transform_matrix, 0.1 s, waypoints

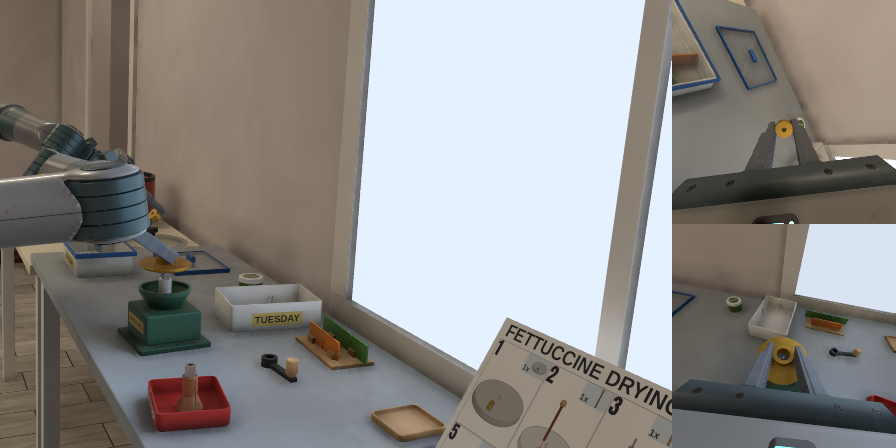R 619 60 174, 79 18 -59, 22 -98 0, 37. L 632 397 186, 75 21 -62, 66 -19 73, 29. Base. Camera 437 -1352 514, 34 92 -18, 94 -33 7
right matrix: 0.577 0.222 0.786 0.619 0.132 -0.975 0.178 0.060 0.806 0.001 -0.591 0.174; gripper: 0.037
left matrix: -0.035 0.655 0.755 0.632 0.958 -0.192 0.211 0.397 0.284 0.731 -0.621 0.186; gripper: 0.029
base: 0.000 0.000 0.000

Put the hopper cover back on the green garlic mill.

right matrix: 0.576 0.222 0.787 0.618 0.132 -0.975 0.178 0.060 0.807 0.001 -0.591 0.162; gripper: 0.027
left matrix: -0.042 0.662 0.749 0.632 0.959 -0.183 0.215 0.397 0.279 0.727 -0.627 0.186; gripper: 0.000
base: 0.001 0.000 0.000
